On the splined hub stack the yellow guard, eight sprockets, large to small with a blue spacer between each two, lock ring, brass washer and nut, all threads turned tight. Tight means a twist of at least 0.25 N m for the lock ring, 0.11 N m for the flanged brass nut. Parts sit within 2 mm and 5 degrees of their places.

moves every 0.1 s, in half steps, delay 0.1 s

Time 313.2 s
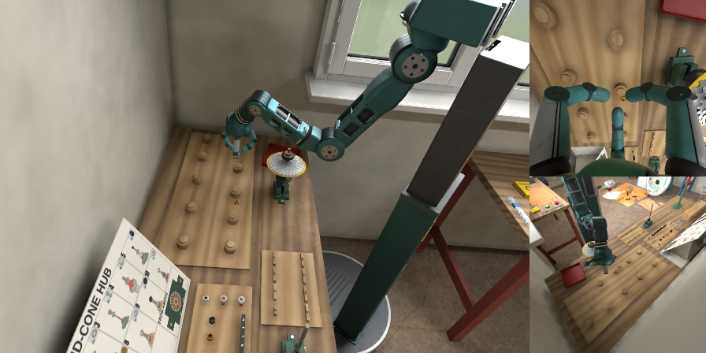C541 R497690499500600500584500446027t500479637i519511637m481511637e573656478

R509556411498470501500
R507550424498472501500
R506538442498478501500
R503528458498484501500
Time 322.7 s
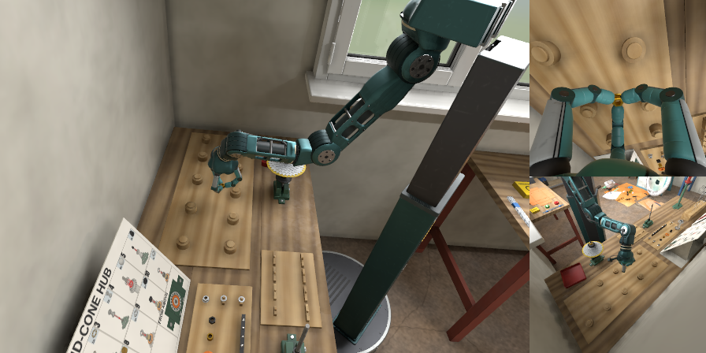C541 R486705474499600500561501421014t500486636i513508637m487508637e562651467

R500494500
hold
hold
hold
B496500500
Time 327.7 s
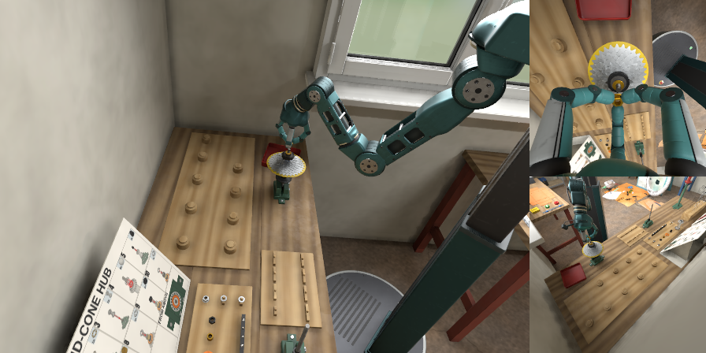C541 R541669495500600500572500431014t500486636i513508637m487508637e601653462

R502512499
R502512499t500504498i490495492
R502512499
R500512500
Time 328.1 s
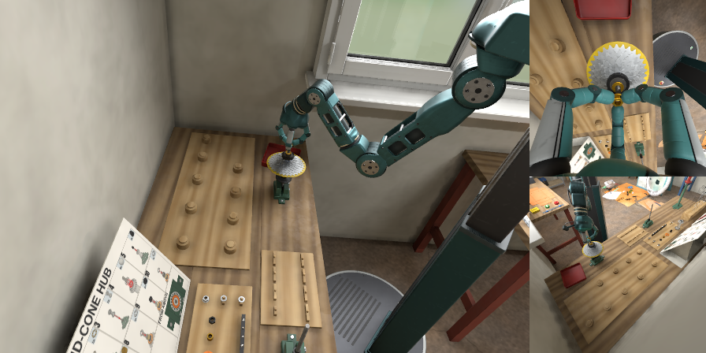C541 R542672495500600500572500431014t500486636i513508637m487508637e602653461

R500512500501500502500
R500512500
R502510499
R503510501
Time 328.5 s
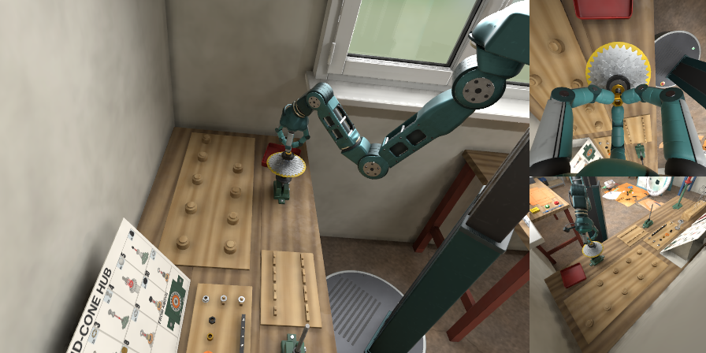C541 R542674495500600500572500431014t500486636i513508637m487508637e604654460

R501508502
R501506502
R502502499
R501502497
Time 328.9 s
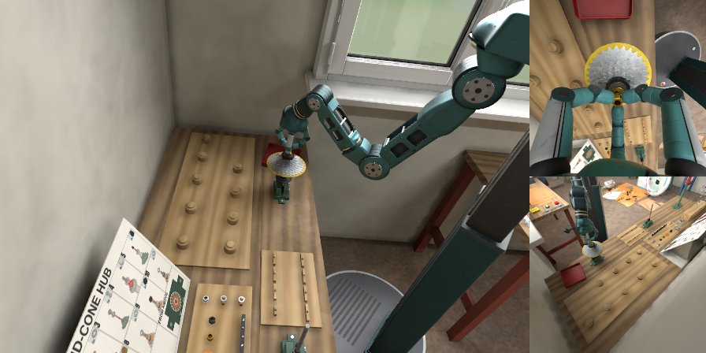C541 R542675495499600500572500431014t500486636i513508637m487508637e604655460

hold
R499500498
R497500499
hold
R498500501
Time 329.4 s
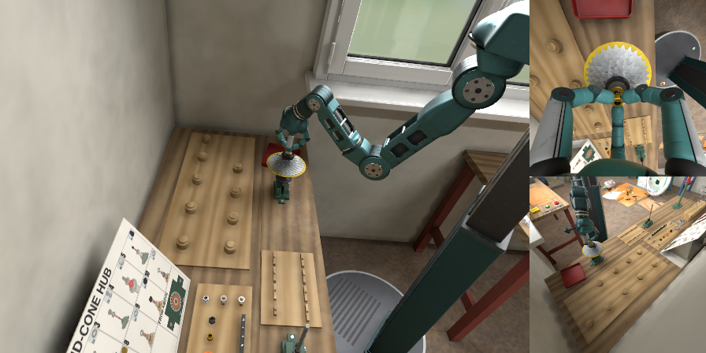C541 R542675495500600500572500431014t500486636i513508637m487508637e604655460

R499500503
hold
R501500502
hold
R501504502
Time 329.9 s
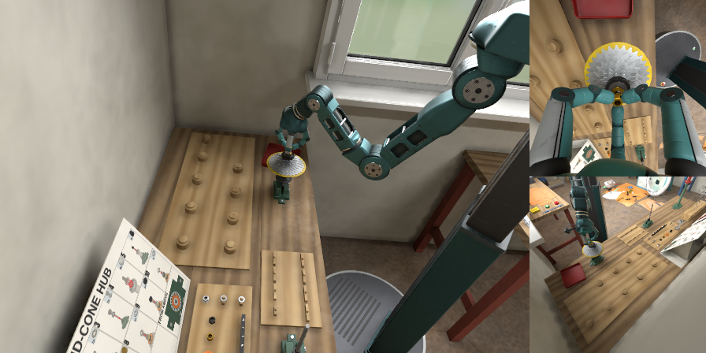C541 R542675495499600500572500431014t500486636i513508637m487508637e604655460

R500508500
R500510500
R500512500
R500510500500506500500
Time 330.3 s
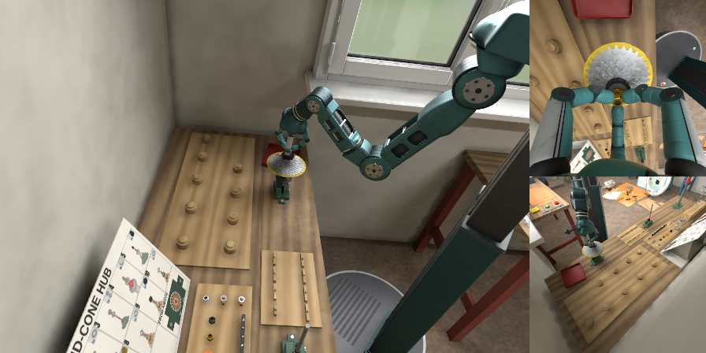C541 R542677495500600500572500431014t500486636i513508637m487508637e605655460

R500506500500520500500
R500500500500532500500
R500500500500538500500
R500500500500540500500
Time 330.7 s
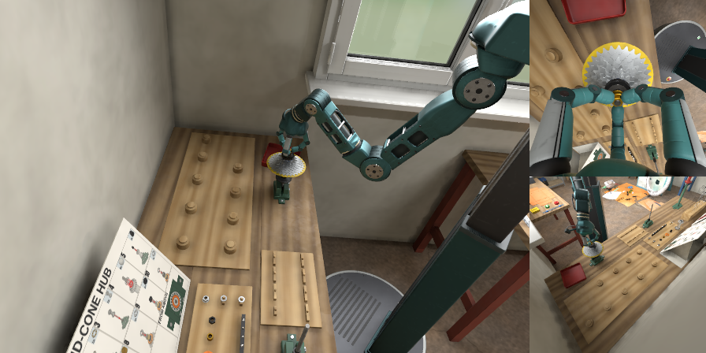C541 R542678495500600500558500418014t500486637i513507637m487508637e604655459

R500500500500540500500
R500500500500532500500
R498500501500518500500
hold
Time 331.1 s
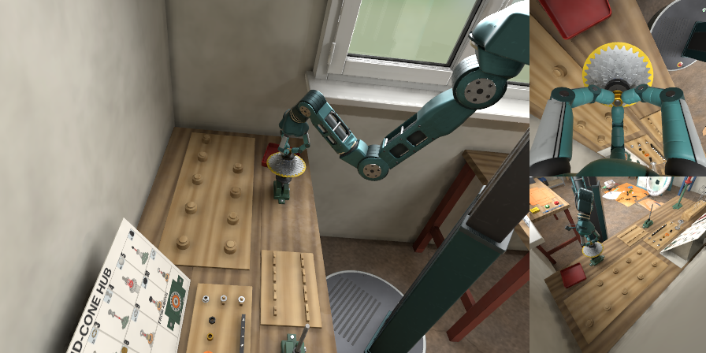C541 R542678495499600500538500408014t500486637i513508637m487508637e602654458

hold
R500500500500502500500i491495493m509495494
Rt500501499i496498497m504498497
Rt500499500i501500500m499500500
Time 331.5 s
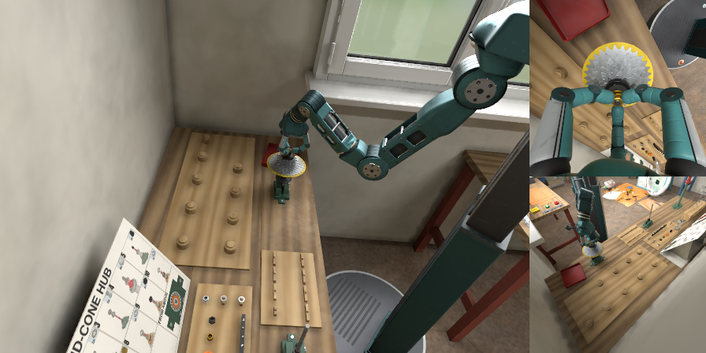C541 R542678495499600500537500407014t500485637i513508637m487508637e602654458

R500500500500498500500
R500498500t500498500i502501500m498501500
Rt500497500i503502500m497502500
R500496500t500495500i504503500m496503500
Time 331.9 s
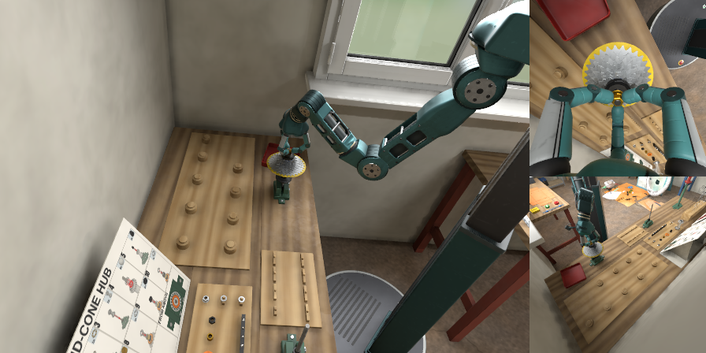C541 R542678495499600500538500407018t500483637i515508637m485509637e602654458

R500496500t500490500i508505500m492505500
R500494500t500486500i512507500m488507500
Rt500485505i515509507m485509507
R500496500t500484513i515509513m484509515
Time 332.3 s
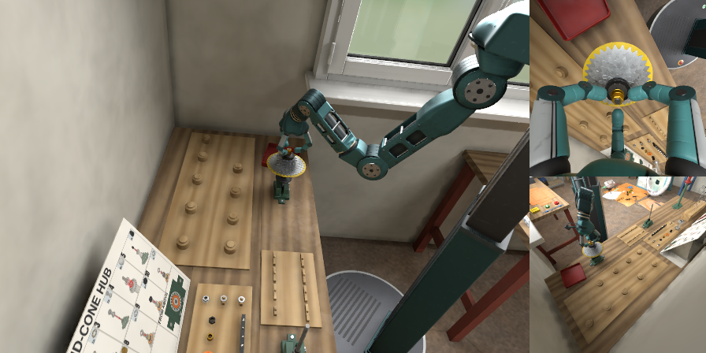C541 R542677495499600500538500407045t500469638i526515638m474515638e601654459

R500496500t500487514i513508514m490506513
R500494500m493504508
R500494500i503502504m497502503
hold
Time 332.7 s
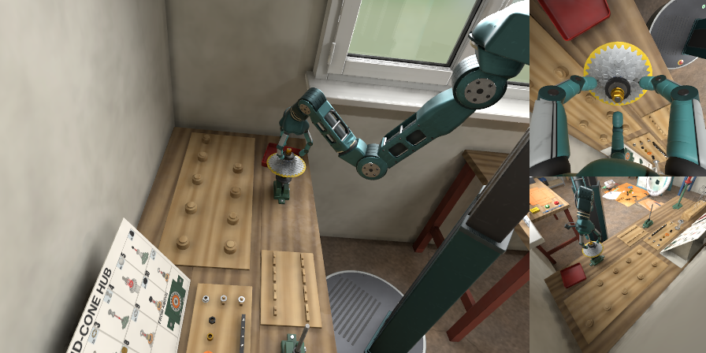C541 R542676495499600500538500407073t500456652i539523652m461522652e601653459

R500496500
R500496500t500498500
R500494500
hold
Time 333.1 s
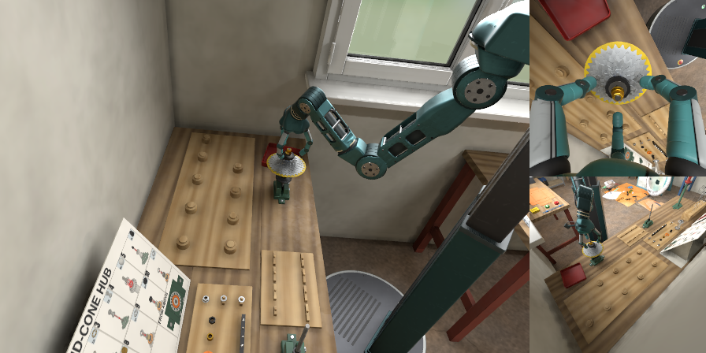C541 R542675495499600500538500407074t500455652i539523652m460523652e601653459

R500496500
R500496500
R501496497
R510498477
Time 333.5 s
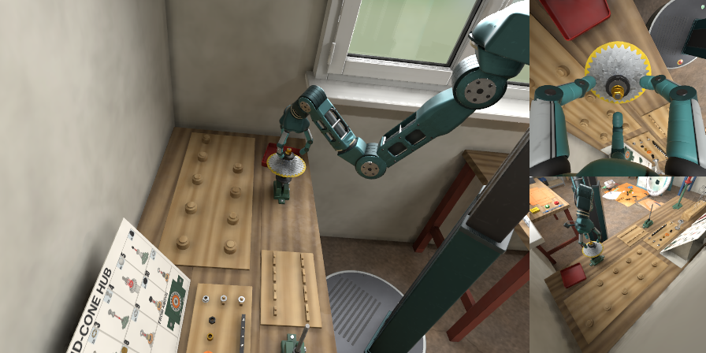C541 R542674495499600500538500407075t500455652i539523652m460523652e600653459

R519498456
R519500454
R515500466
R514500482499500498500
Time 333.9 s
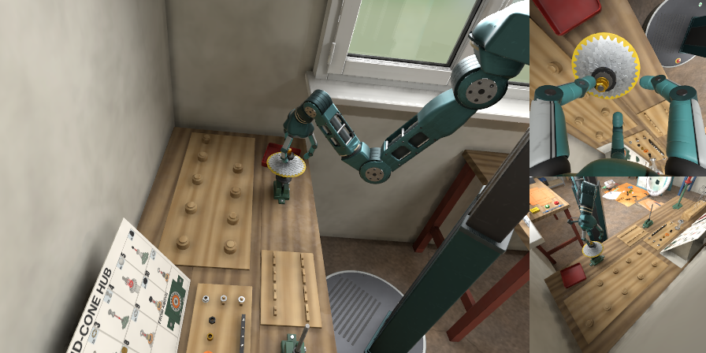C541 R545674487499600501538501407077t500452652i539523652m460523652e603655455

R516502492t500503500
R519502493t500507500
R518500491t500508500
R513500489t500510499
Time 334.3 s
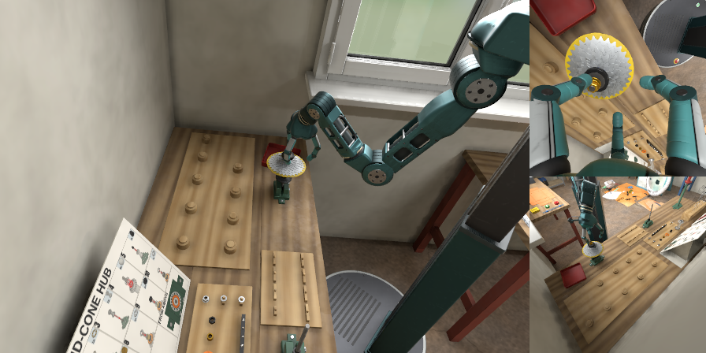C541 R548674486500600500537501407078t500449653i539523652m460523652e605656454

R506500487t500510499
R499502485t500510499
R491500487
R483500489
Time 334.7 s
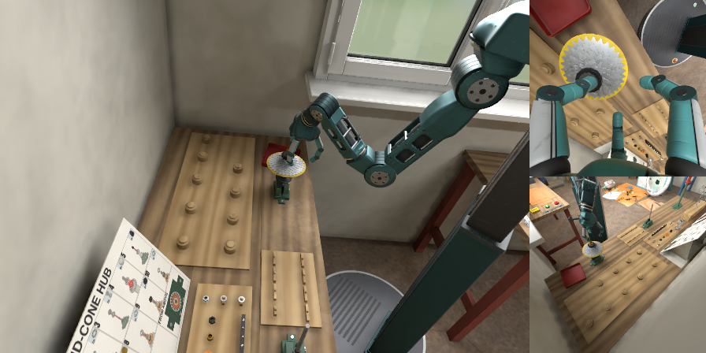C541 R549674484500600500537500407071t500460652i539523652m460523652e606656453

R481500495
R478500498t500497500
R477500502t500494501
R479500506t500492501
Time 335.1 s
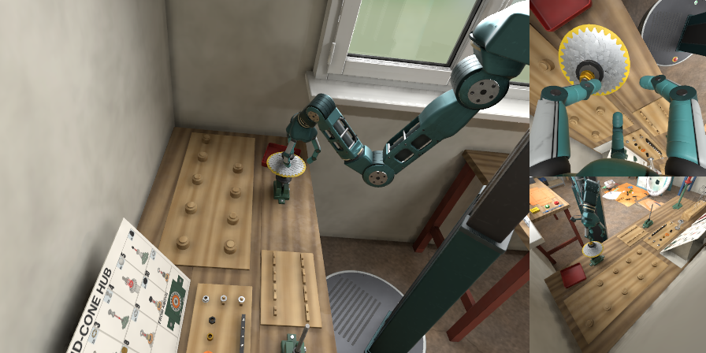C541 R546674483500600500537500407068t500464651i539523652m460523652e604655453

R482500509t500490501
R485500512t500487502
R489500517t500485502
R496500519t500484502
